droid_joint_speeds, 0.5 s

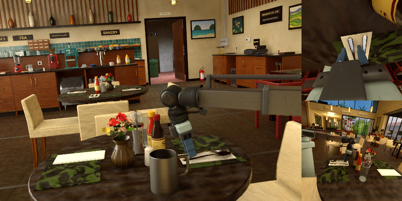R joints 80 91 176 176 -9 -104 -35, 158 -799 40, -18 18 -97, -72 -70 0, 34. Camera 1006 -337 415, -79 -58 -18, -58 81 -7

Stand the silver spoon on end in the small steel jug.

[0.00, -0.03, 0.000, 0.000, 0.00, 0.03, 0.01, 1.00]
